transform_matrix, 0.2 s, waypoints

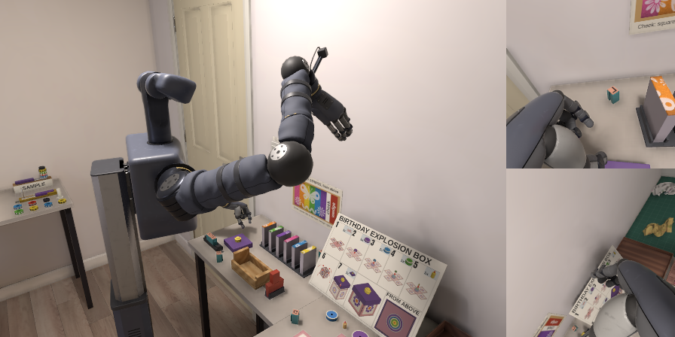R 539 -177 667, 41 61 -68, 54 -76 -36, 96, tips 15 -12 123, 21 106 124, 4 106 125, -13 107 122, -28 104 102. L 425 326 82, 22 -37 -90, -83 -56 3, 23, tips 15 -20 124, 15 -74 125, 6 -43 74, -10 -40 66, -22 -39 60. Camera -42 -1082 919, 32 88 -35, 94 -35 -2
right matrix: 0.736 0.538 0.411 0.539 0.216 -0.762 0.610 -0.177 0.641 -0.360 -0.677 0.667; gripper: 0.096; thumb: 0.015 -0.012 0.123; index: 0.021 0.106 0.124; middle: 0.004 0.106 0.125; ring: -0.013 0.107 0.122; little: -0.028 0.104 0.102
left matrix: 0.519 -0.825 0.223 0.425 -0.740 -0.564 -0.366 0.326 0.428 0.025 -0.904 0.082; gripper: 0.023; thumb: 0.015 -0.020 0.124; index: 0.015 -0.074 0.125; middle: 0.006 -0.043 0.074; ring: -0.010 -0.040 0.066; little: -0.022 -0.039 0.060

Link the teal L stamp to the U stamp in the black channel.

right matrix: 0.736 0.538 0.411 0.540 0.216 -0.762 0.611 -0.178 0.641 -0.361 -0.677 0.666
left matrix: 0.590 -0.762 0.267 0.481 -0.686 -0.648 -0.332 0.326 0.425 0.013 -0.905 0.082; thumb: 0.016 -0.020 0.124; index: 0.015 -0.073 0.125; ring: -0.010 -0.041 0.066
